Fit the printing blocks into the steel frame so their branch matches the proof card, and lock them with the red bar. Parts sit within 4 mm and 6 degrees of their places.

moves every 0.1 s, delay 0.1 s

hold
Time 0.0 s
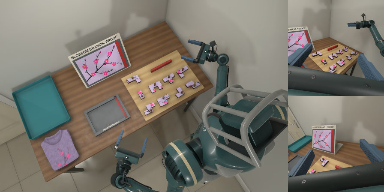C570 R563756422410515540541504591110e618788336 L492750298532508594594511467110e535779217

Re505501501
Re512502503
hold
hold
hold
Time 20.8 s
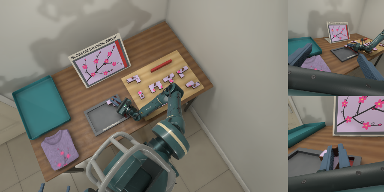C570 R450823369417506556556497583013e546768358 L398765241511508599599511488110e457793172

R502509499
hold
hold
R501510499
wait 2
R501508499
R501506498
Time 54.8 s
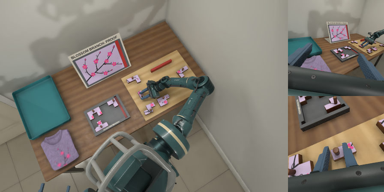C570 R500829374425563479474500596031e579737355 L398765242511508599599511488110e457793172

hold
hold
hold
hold
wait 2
R500490501
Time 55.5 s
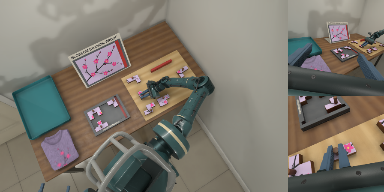C570 R500829374425563479474500596012e579737355 L398765242511508599599511488110e457793172

R500478501
R497469501
R491467501500501500500
R478476504500504500500
R464487507500508501500
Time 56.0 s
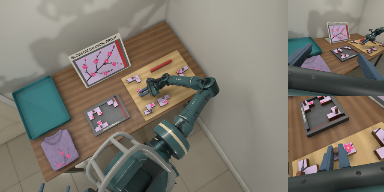C570 R497816375425563481475500597012e584733352 L398765242511508599599511488110e457793172

R452494508500512501500
R447497507500515500500
R449498505500517500500
R453498502500519501500
R460499498500520501500
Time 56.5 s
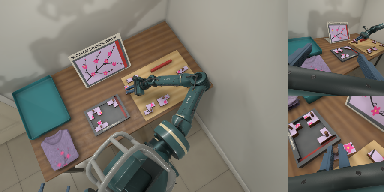C570 R471813379422563500501500600012e568732362 L398765242511508599599511488110e457793172

R466499495500520500500
R473499493500519500500e464493511
R478500492500519500500e472505507
R482501489500520500500e478516504
R483500488500520500500e477520503
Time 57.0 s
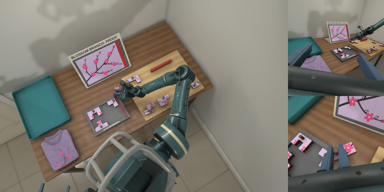C570 R455813376427562529537500593012e551732367 L398765242511508599599511488110e457793172

R486500487500520500500e474517503
R488501486500519500500
R489500486500519500500
R491501485500520500500
R492501484500520500500
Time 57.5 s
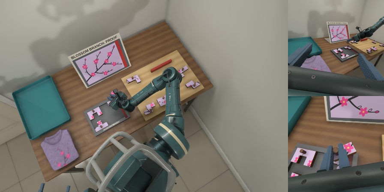C570 R447813368443563553568500574012e534740368 L398765242511508599599511488110e457793172

R493501484500519500500
R493501485500520500500
R494501485500520499500
R495501486500518499500
R496502487501515499500
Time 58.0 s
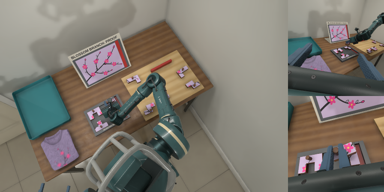C570 R443814360466563570590499544012e514749363 L398765242511508599599511488110e457793172

R497510490501511499500
R498519494500507500500
R499521498
R500519499500501500500
R500512499
